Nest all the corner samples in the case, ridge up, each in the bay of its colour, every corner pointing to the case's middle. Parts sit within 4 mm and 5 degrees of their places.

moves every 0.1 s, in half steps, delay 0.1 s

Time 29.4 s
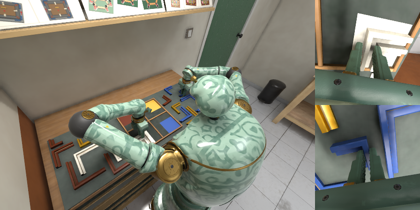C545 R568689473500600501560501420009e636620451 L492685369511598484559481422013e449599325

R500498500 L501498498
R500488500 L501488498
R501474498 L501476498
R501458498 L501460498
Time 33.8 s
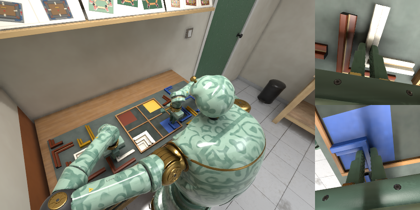C545 R540687398499600500439499580012e591640450 L459689339500600500580500561009e449614269

R500486500 L501488498
R501474498 L501474498
R501462498 L501460498e505494494
R502454501500498500512 L503452500500502500500
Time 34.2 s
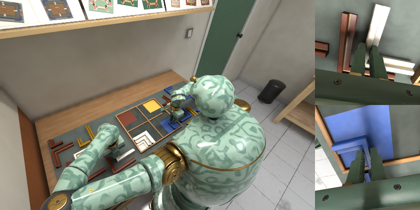C545 R540684398499600500440499580012e591639450 L459687338500600500580500561009e450614269

R501462508500494500500 L505462504500508500500
R500476518500490500500 L511476509500520500500
R499488541500480500500 L519484521500542500500
R498492561500468500500 L528486532500564500500
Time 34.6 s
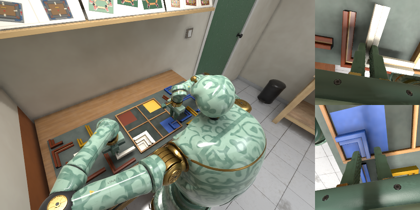C545 R540677400499600500436499577024e592633451 L460679339500600500584500555009e451610269

R499496575500460500500 L537488540500582500500
R498496582500454500500 L540488545500590500500e489466562
R497498587500454500500 L542490544500594500500
R495500588500454500500 L542492544501594498500
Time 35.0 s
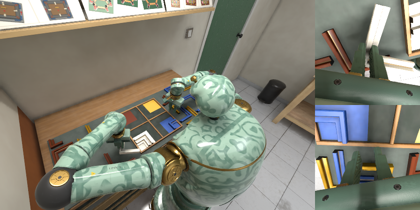C545 R539676418499600500415500553024e603627454 L468676348499600499600501494009e448599284

R497500587502452501500 L543492542501594498500
R497502587502452501500 L544494541501596498500e495486561
R497502587502454501500 L546496542500596500500e492496564
R497504587502454501500 L546496539500594500500
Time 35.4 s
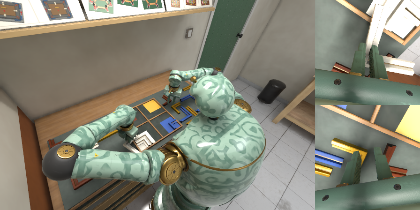C545 R538676437500600499402500521024e609624454 L478675357499600500572500431009e447596298

R497506587502452501500 L547498538501594498500
R497508587502452501500 L548500536501594498500
R497508587502454501500 L548502536501594498500e499510562
R495510588502454501500 L549502535501594498500e500514561
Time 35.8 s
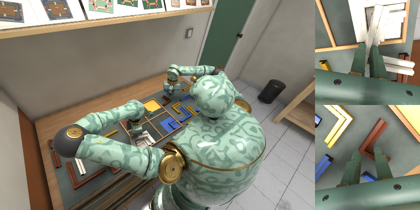C545 R537678455499600499401499487024e610622454 L488675365499600500512500401009e448596312

R495512585503452500500 L548504533501594498500e505516562
R496514584503452500500 L549506532500594500500e505522565
R498514580502458501500 L546506529500588500500
R495514570502462501500 L542508525501576498500
